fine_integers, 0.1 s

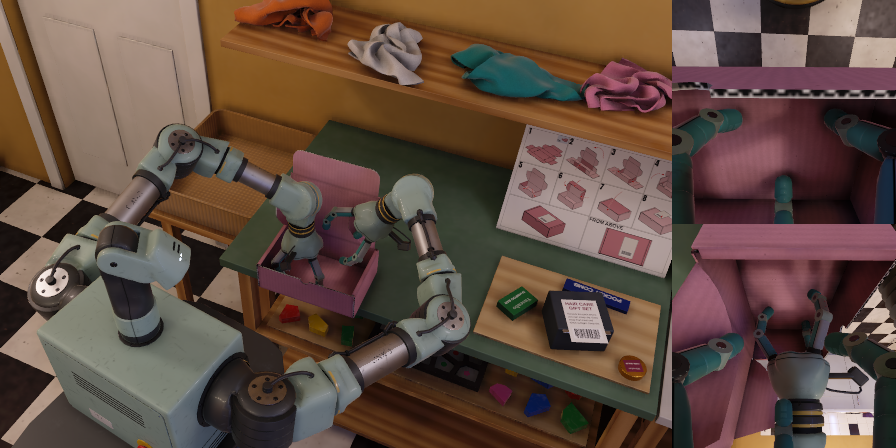R 562 -46 150, -10 61 -79, -92 25 31, 80, tips 0 -48 146, 42 24 147, -42 24 146. L 526 41 17, 0 -1 -100, -63 77 -1, 81, tips 0 48 147, 42 -25 147, -42 -25 146. Base. Camera -377 -585 1237, 62 37 -69, 52 -85 2
56240,-4561,14994,-15594,22441,8485,8040,0,-4810,14623,4190,2399,14657,-4197,2375,14615,52552,4118,1715,10579,-29571,157,8143,0,4816,14660,4208,-2521,14652,-4211,-2494,14611,0,0,0

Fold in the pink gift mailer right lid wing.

50965,-7414,15830,-15618,22436,8563,8223,0,-5072,14674,4241,2439,14653,-4230,2387,14618,52430,4101,388,10480,-29568,173,8219,0,4512,14684,4302,-2473,14749,-4314,-2799,14760,6,7,3
